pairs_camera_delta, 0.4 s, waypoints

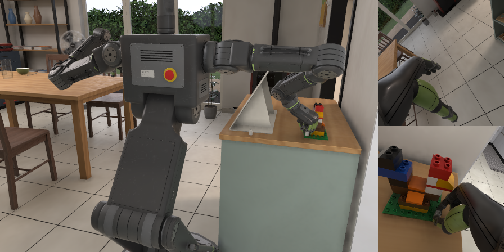R 502 22 1297, 18 80 57, 86 16 -49, 3, tips 16 33 124, 16 58 125, 6 45 63, -10 43 56, -22 42 51. L -368 -279 1625, 0 95 31, -35 29 -89, 96, tips 15 12 123, 21 -106 124, 4 -106 125, -13 -107 122, -28 -104 102. Base. Camera 1265, 0 -95 -31

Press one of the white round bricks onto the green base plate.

R: position x=+1 y=+0 z=-3 rotation rx=-0.3 ry=-0.3 rz=+0.1 grip=-3 thumb thumb_x=+1 thumb_y=+19 thumb_z=-7 index index_x=+3 index_y=-18 index_z=-7 middle middle_x=+0 middle_y=+0 middle_z=+0 ring ring_x=+0 ring_y=-1 ring_z=+0 little little_x=+1 little_y=+0 little_z=+0 | L: position x=+1 y=+0 z=+0 | base forward=+0 left=+0 turn_left=+0.0
